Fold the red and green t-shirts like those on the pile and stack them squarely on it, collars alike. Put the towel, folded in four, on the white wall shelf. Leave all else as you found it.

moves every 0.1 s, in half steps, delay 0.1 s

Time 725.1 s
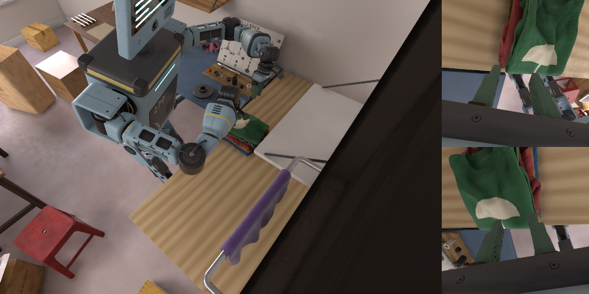C554 R509719449513597520442524422035e467677367 L534715486477594475444466425040e504668563

R541544541482502507500 L525498537494500503500
R536548537483502508500 L521498530493500504500
R532556533482500510500 L518498527491500506500
R527564530483500511500 L518500524491500506500
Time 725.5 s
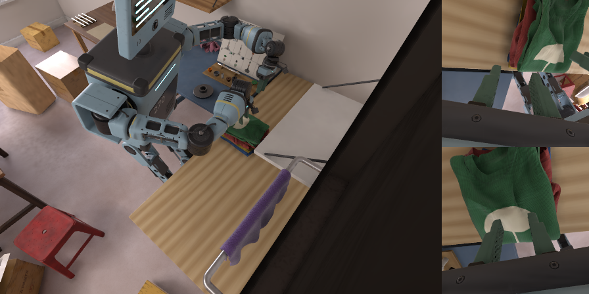C554 R518730458507600506440509421035e473676387 L540715494474592470445460427040e501668566

R515570519489500508500 L514500517491500506500
R506570506494500503500 L508500511493500507500
R500544497 L504500507496500504500
R499514499
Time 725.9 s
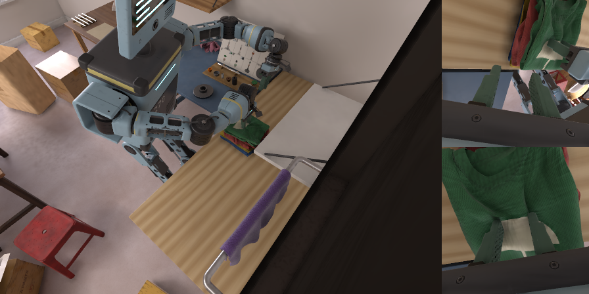C554 R521744462502600498440500420035e473680402 L543715498469588465447453429040e501669567

L500500500
hold
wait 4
R500502500
R500506500
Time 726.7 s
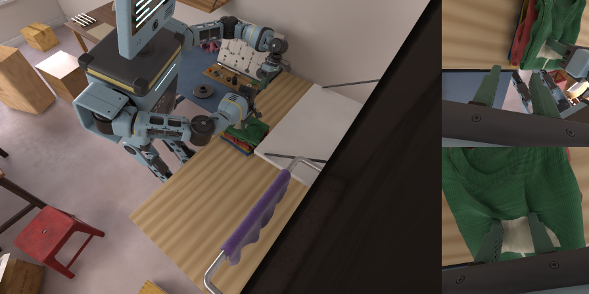C554 R521744461503600498440500420035e472681401 L543715498469588464447453429040e501669567

R500510500
R500512500
R500512500
R500512500
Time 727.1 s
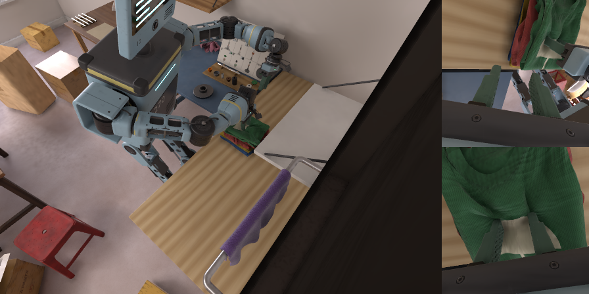C554 R521746461503600498440500420035e472682402 L543715498469588464447453429040e501669567

R500512500
R500512500
R500512500
R500512500
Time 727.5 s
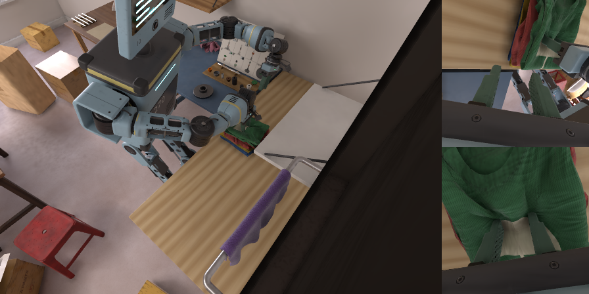C554 R521749461503600498440500420035e472683402 L543715498470588464447453429040e501669567

R500514500
R500514500
R500514500
R500500500
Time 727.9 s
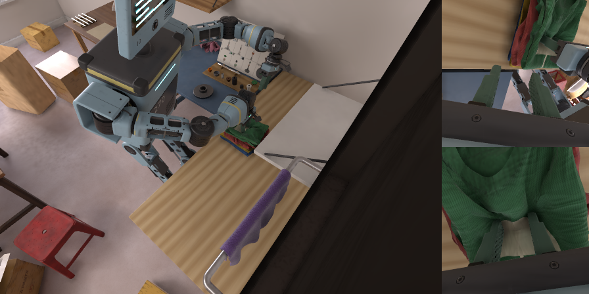C554 R521751461503600498440500420035e471684403 L543715498470588464447453429040e501669567

hold
hold
hold
hold
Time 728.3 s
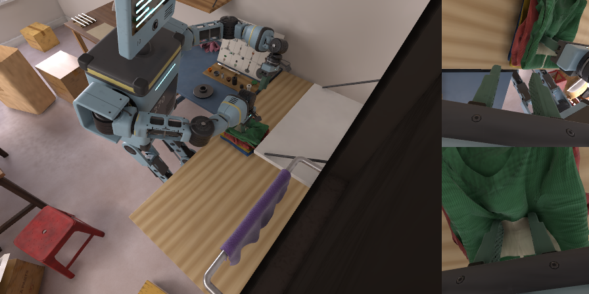C554 R521751461503600498440500420035e472684403 L543715498469588464447453429040e501669567

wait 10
R500500500499498501506
R500498500499498501512
R500498500
R500496500500500500507
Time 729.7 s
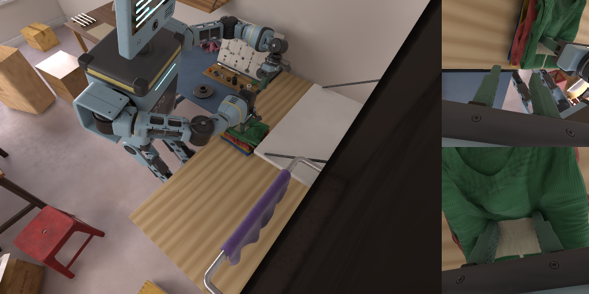C554 R521750461502600498440500420047e472683403 L543715498470588464447453429040e501669567

R500490500
R499484501500500500503
R500478500
R500472500
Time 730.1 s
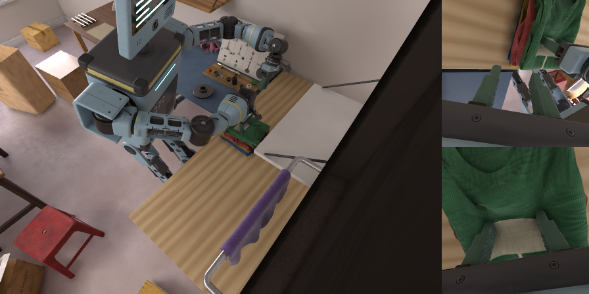C554 R521747461502600498440500420056e472682403 L543715498469588464447453429040e501669567

R501464501
R501456501
R500450500
R500450500
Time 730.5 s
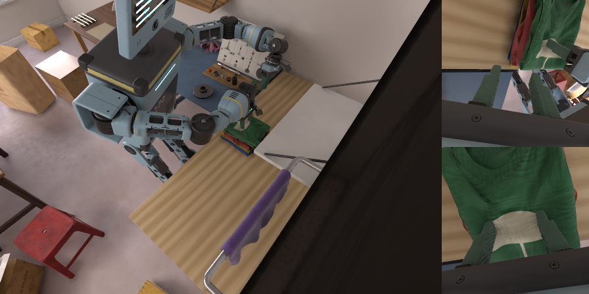C554 R521739461503600498440500420056e473678401 L543715498470588464447453429040e501669567

R500468500
R500488500
hold
hold
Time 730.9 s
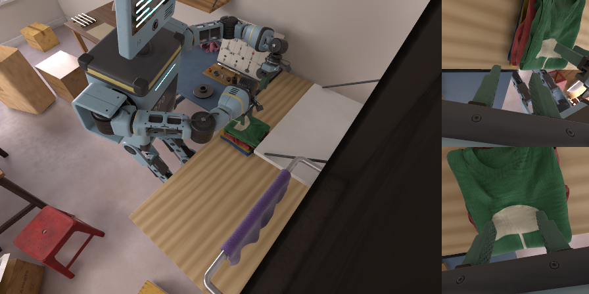C554 R521733461502600498440500420056e474675400 L543715498469588464447453429040e501669567

hold
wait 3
R486474483507500496494
R472448463513500490500
R467440449516502487500
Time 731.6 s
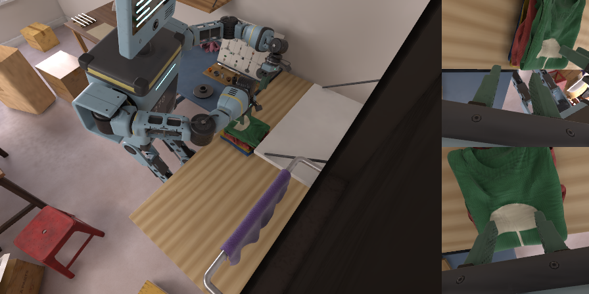C554 R519730459505600501440503420050e474675397 L543715498469588464447453429040e501669567

R464446449516500487490
R464450449514500489500
R464456449514500489500
R462462444514502489500e463506410
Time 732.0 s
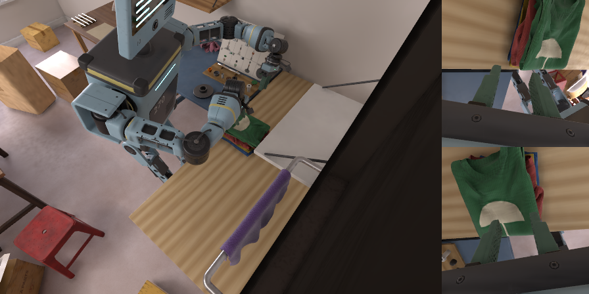C554 R511718448514598512441518421040e471672375 L543715498469588464447453429040e501669567

R461466440514502489500
R461470437513500487500
R461474434513500487500
R461478432513502487500
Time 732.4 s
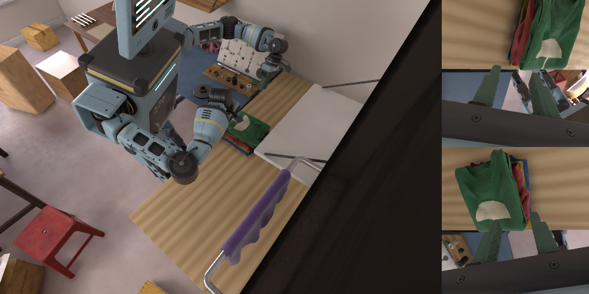C554 R503711435524595522443532424040e461673355 L543715498469588464447453429040e501669567

R463482436511502489500
R476490459507500493500
hold
hold
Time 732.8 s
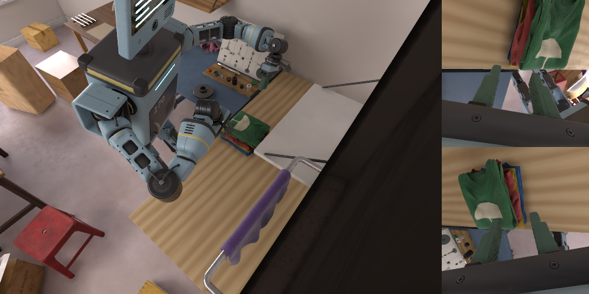C554 R497707424530591529445541427040e448674340 L542715497470588464447453429040e501669567

hold
R500500500
hold
B499498496
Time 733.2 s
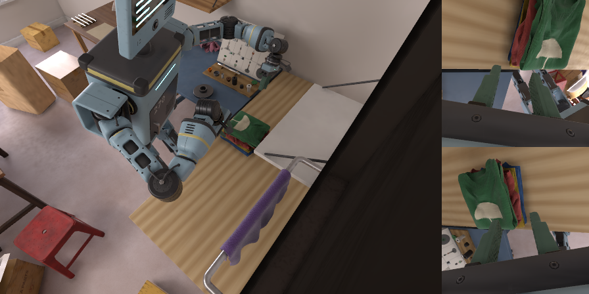C554 R497708424530591529445541427040e448674340 L543715498469588464447453429040e501669567

B498493484
B496486467
B493480451
B491475440
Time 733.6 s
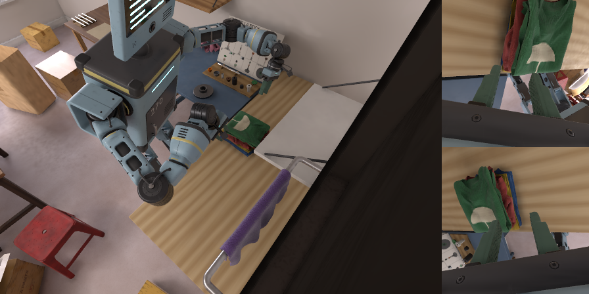C554 R492708415532591526440541431040e441674336 L543715485467588466442453433040e504669560

B491473435
B491473435
B491476440
B493480450
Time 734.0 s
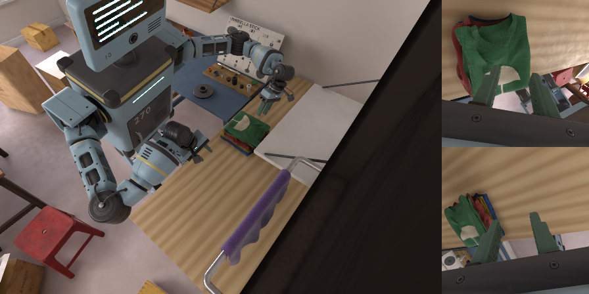C554 R473708389537591520428541444040e408674322 L536715449461588474430453445040e513669531

B495486464
B498493481
hold
hold
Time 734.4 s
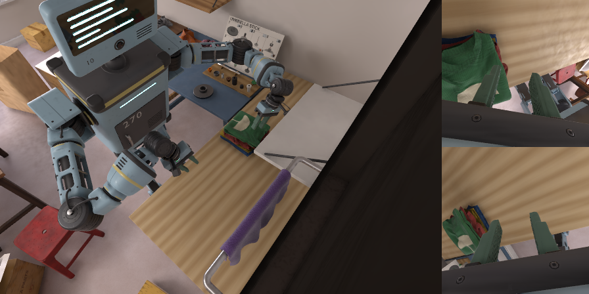C554 R462707379538591517424541451040e388674317 L531715432459589478426454452040e516669513

hold
hold
hold
hold
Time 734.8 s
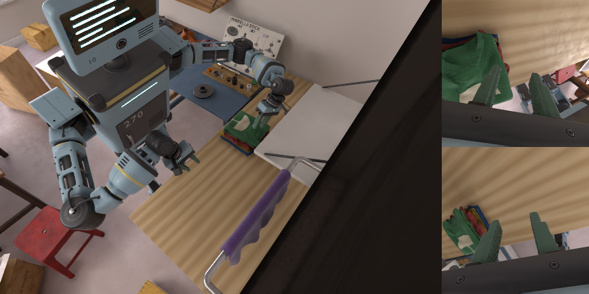C554 R463708380538591517424541450040e389674317 L531715433459588477426453452040e516669513

hold
R500500497500500500495 L499500499500498500495
R496498479500504497500 L485494487499486499500
R495496460499508496500 L469488477496472496500
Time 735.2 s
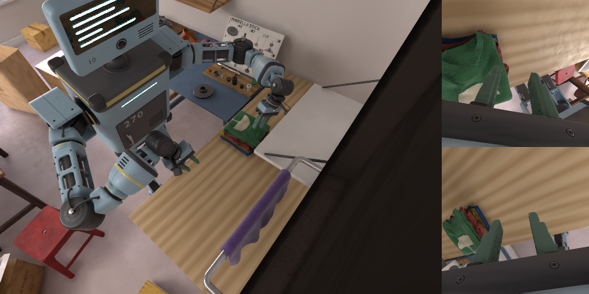C554 R463708379538591516424541451035e388674317 L531715433460588476427453451035e516669513

R492494452499510493500 L462486470496464496500
R494492450499510493500 L462484467494464497500
R496492450497512494500 L464484463494464497500
R498492449497512494500 L464484460494464497500
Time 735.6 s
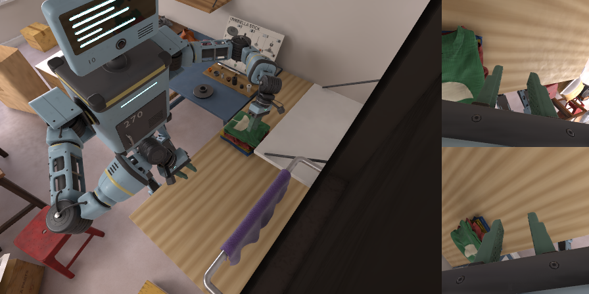C554 R462706368544589512422544456035e380674314 L523712426470588464440453435035e514668518

R496492450499510493500 L464484457494464497500
R496492450499510493500 L464482454494464497500
R498492449497510494500 L462482453496464496500
R499490448499510493495 L461484451496464496495
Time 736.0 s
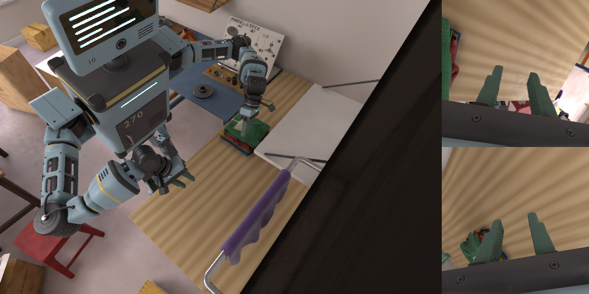C554 R461704358549587508421548462035e372673312 L515708417483588455458452423035e514668518

R501490449499510493500 L462484450493466499500e510496470
R501490449499512490500 L462482447490470498500
R502488448503514480500 L462480442482480504500
R499490445509514472500 L463480436472490508500
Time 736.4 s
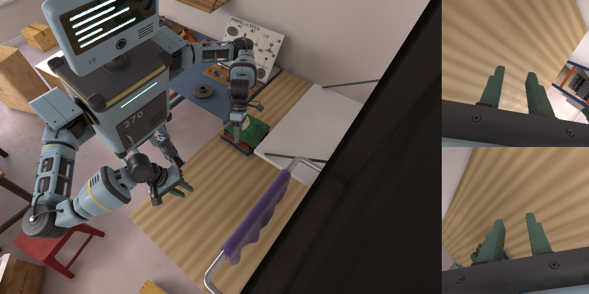C554 R462702347555583503422553468030e365672311 L506704405496585447476448418030e516668512

R501488443510514470500 L464478429469496508500
R501486443509514469500 L463476422467496507500
R502486442510514468500 L466476416466496508500
R503486443510514468500 L470478415467496510500e501528452
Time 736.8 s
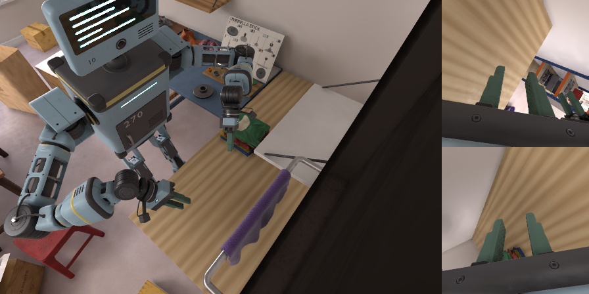C554 R462699334573568502433572481030e351675311 L498699389494570429484429432030e517672505

R508486445510514468500 L474480416467496510500
R509486446510514468500 L477480419466496508500
R510488451509514469500 L481486426467496507500
R515486455507514468500 L488486431467496507500
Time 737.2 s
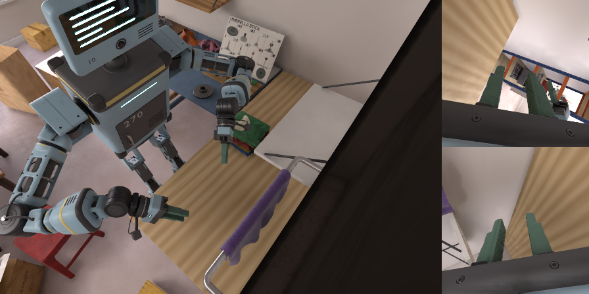C554 R463697324586552499449585492030e340676313 L493696373492553415490415448030e517680494

R519488459506510466500 L494488436465498507500
R520488461502508465500 L498490441463498505500
R522488462499506465500 L503494443466498505500
R522490465499506465500 L509494444466498505500
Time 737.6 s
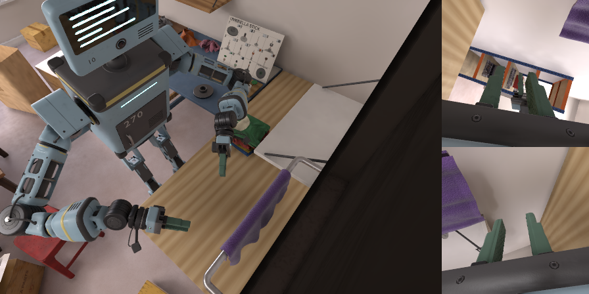C554 R468693314596526493474597500030e337682315 L492692358492526404496403474030e513692486

R526490466499506465500 L512494444463498505500
R526492469499506467500e526586536 L513496451466498505500
R514496480499506479500e519562529 L512498472480498503500
R503500492e507526513 L504500493493498501500
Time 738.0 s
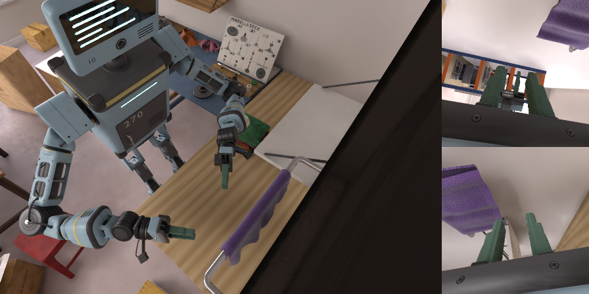C554 R473691307599502489498600500030e341696320 L494691346493502400500400498030e506703478

R500496500
L499502501
hold
hold
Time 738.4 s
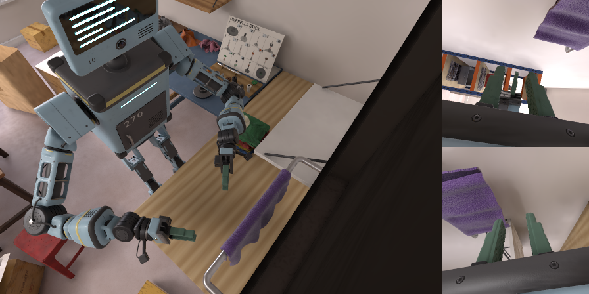C554 R473691306599500488500600500030e342699322 L495691346493500400500400500030e504705477

R516498490499502487503 L514500483489496500500
R530496482496506476500 L526498466476492498500
R536500476496508473500 L532500461472490500500
R533496476496508473500 L533496465472490500500
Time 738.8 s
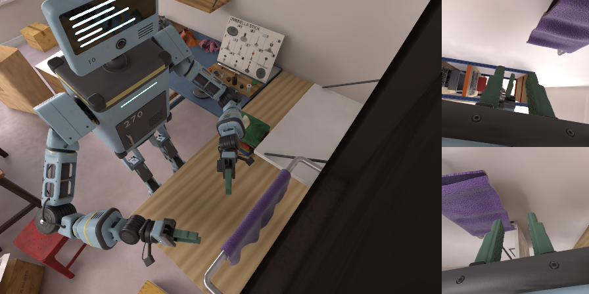C554 R477691304598489485511599498033e346705325 L498691342497489401500401511030e501708474

R531496481495508472500 L531498469472490500500e468520459
R530496482495508472500e556536532 L531496472472490500500e476508459
R530496482495510474500e555524525 L536496474473486498500e476504456
R529492481493512476500e554516520 L533494476476484495500e476502456
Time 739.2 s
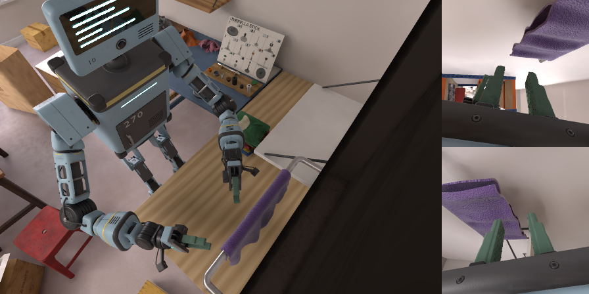C554 R484689299593468480531595493033e358715332 L506690335504468405498405532030e494713465

R527496485493512479500e552510519 L533494479477482497500
R527494488493512479500e554504515 L534494481479482496500
R527494488493510479500e552498511 L534494483479480496500
R526496486493510479500e555494508 L534494486477480494500
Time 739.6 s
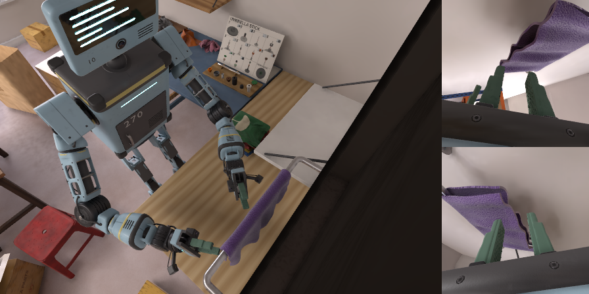C554 R490688296584452474546588485033e369717336 L513689330515452413489412547030e489712455

R524492488493512479500e558492511 L533494488477480494500
R524492490493512479500 L535492491479480496500e482466442
R523494492493512482500 L534492495480482497500
R520496492493510482500e556480509 L534490498480484497500
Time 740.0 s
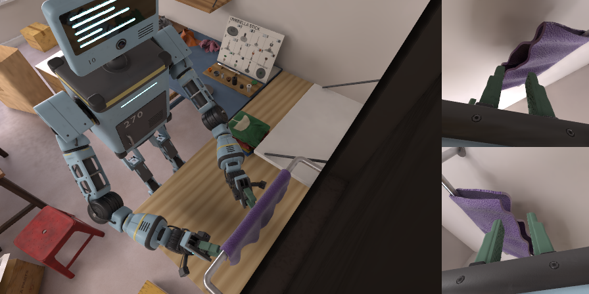C554 R495687293573438471558578476033e382716338 L521687328525438426478422558030e483708443

R513496496496506487500e538482502 L521494499486488497500
Re516490502
R500498500500502500500
hold
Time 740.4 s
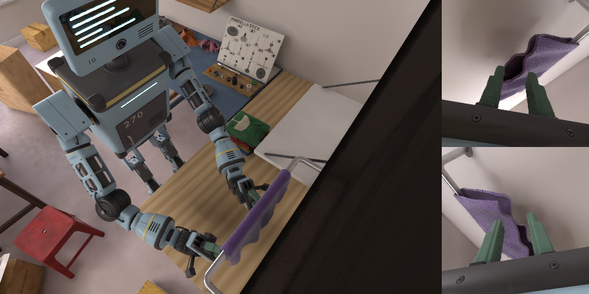C554 R497686292567432470562573472033e390712340 L524686328529432433473427563030e479701432

hold
L501502499
hold
R499498499500500500507 L499498496500500500510
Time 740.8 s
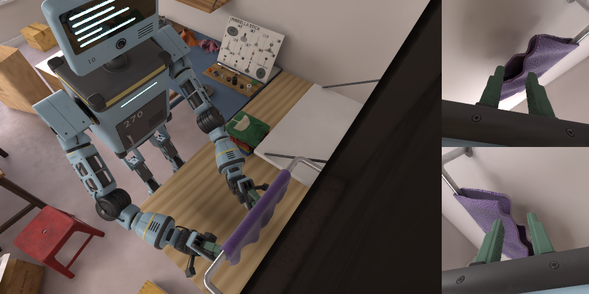C554 R497686292567432469562573472033e390712340 L524686328529432433473427563030e479700432

R496496493 L493492487
R494492489 L489488477
R496488487 L488484476e485474470
R496486490 L492482480
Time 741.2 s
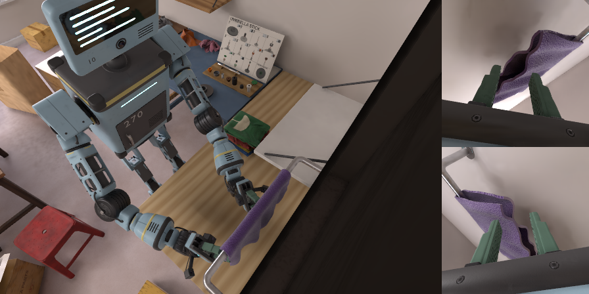C554 R496685291567432469562573472040e390712339 L523685324529432433473427563040e477697428

R497484494 L497482489
R499480496499500499500 L499476493
R500476497 L501476496
R500474500 L500474497
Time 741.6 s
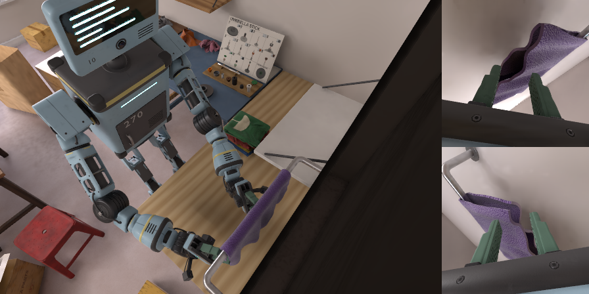C554 R496681289566432470562573471040e389711338 L522680322529432433473427563040e477695427

R500472500 L501474499
R500474500 L500474500
R500474500 L500472500
R500476500 L501478501
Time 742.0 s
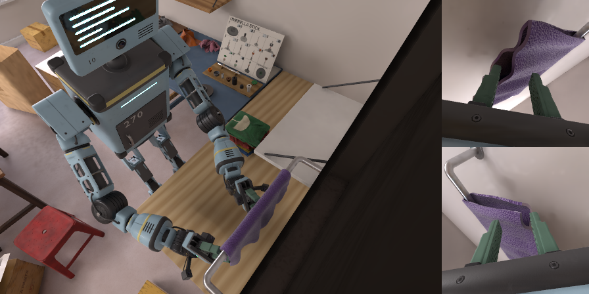C554 R496675289566431470562573471040e389711337 L522674322529432433473427563040e479696429

R500486500 L500486500
hold
hold
hold
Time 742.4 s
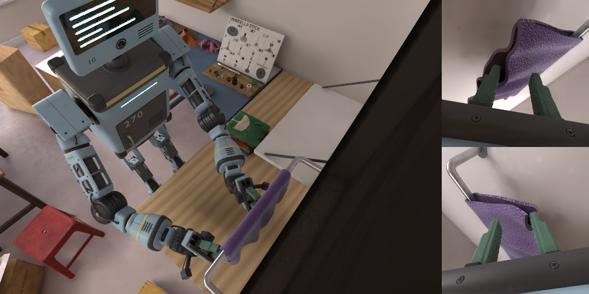C554 R496673290566432470562573471040e388710336 L522672322529432433473427562040e481697431

hold
hold
hold
hold
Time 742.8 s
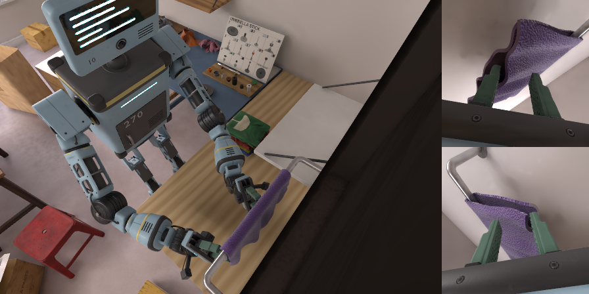C554 R496673290566431470562573471040e388710336 L522672322529432433473427563040e481697431

hold
hold
hold
hold
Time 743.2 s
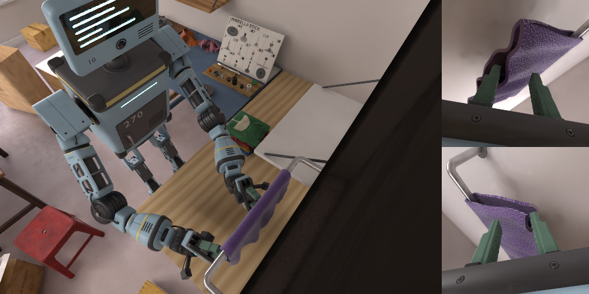C554 R496673290566432470562573471040e388710336 L522672322529432433473427563040e481697431

hold
hold
hold
hold
R504498496 L507498499
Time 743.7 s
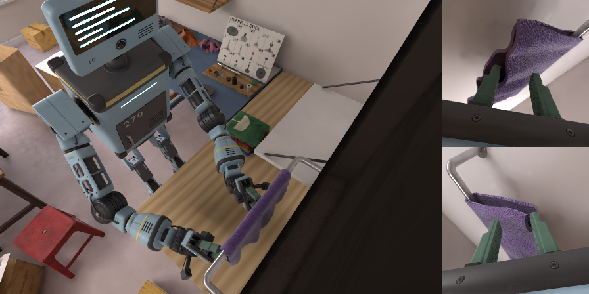C554 R496673290566431470562573471040e388710336 L522672322529432433473427563040e481697431

R510496493 L516496499
R511494494 L517494500
R510496496501500501500 L516496504
R506498497 L515496507
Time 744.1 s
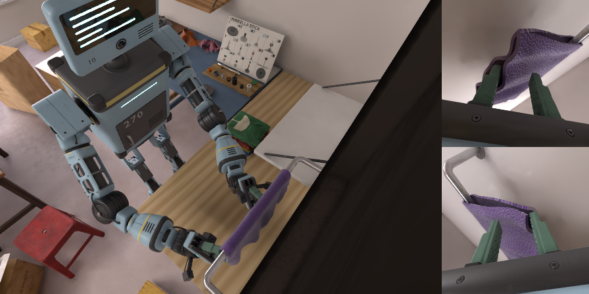C554 R498672288566432470562573471040e390709336 L525671322529432433473427563040e481694430

R504498499 L514498509
L508500506
hold
R500500500 L500500500
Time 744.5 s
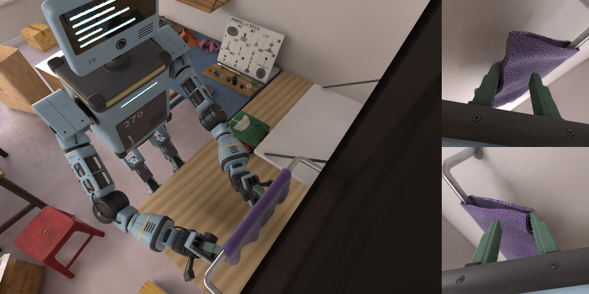C554 R499672288567432469562573472040e391708336 L527670323529432433473427563040e483694431

hold
hold
hold
hold
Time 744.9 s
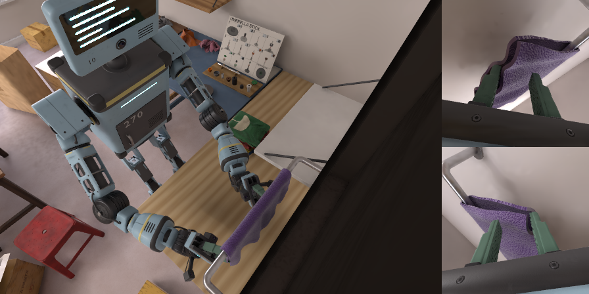C554 R499672288567432469562573472040e391708336 L527670323529432433473427563040e483694431

hold
hold
hold
hold
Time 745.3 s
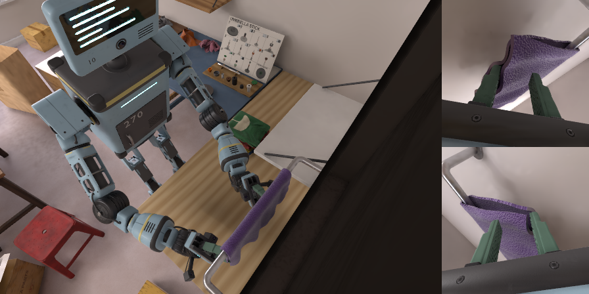C554 R499672288567432469562573472040e391708336 L527670323529432433473427563040e483694431

hold
hold
hold
hold
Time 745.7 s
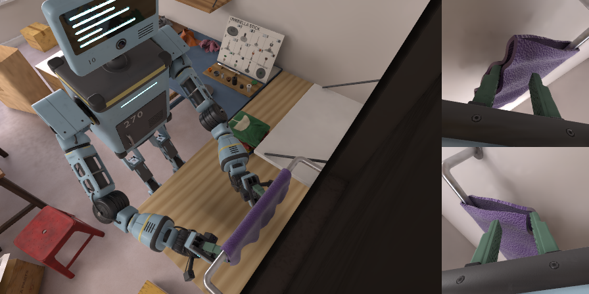C554 R499672288567432469562573472040e391708336 L527670323529432433473427563040e483694431

hold
hold
hold
hold
hold
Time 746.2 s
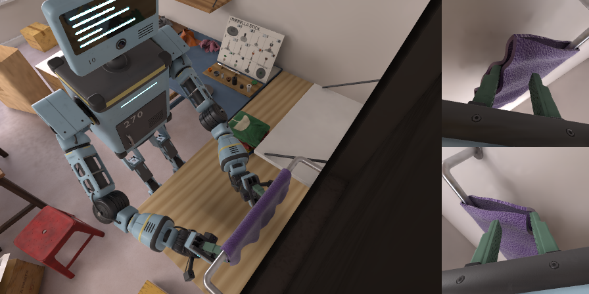C554 R499672288567432469562573472040e391708336 L527670323529432433473427563040e483694431

hold
R500498500500500500495 L500498500500500500495
R499494499500500500490 L499496501500500500490
R497492500 L500494503
R499494501500500500495 L500494503500500500495
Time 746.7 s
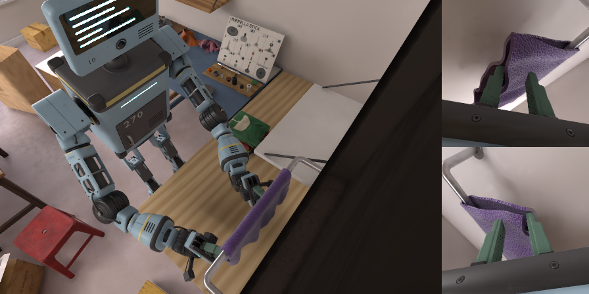C554 R498671288567432469562573472030e391708336 L527670323529432433473427563030e483695431

R499496501 L500494503
R497494500500500500495 L500494503500500500495
R497494500 L500494503
R499494501 L499494501
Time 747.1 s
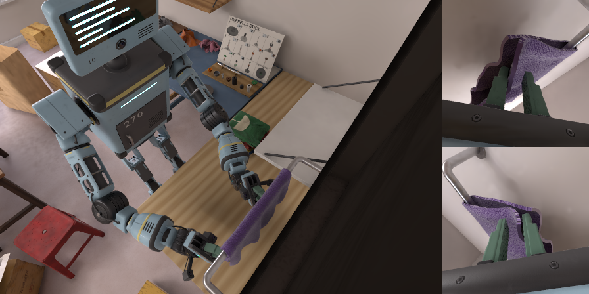C554 R498670288567432469562573472020e390708336 L527669324529432433473427563020e484696432

hold
hold
hold
hold
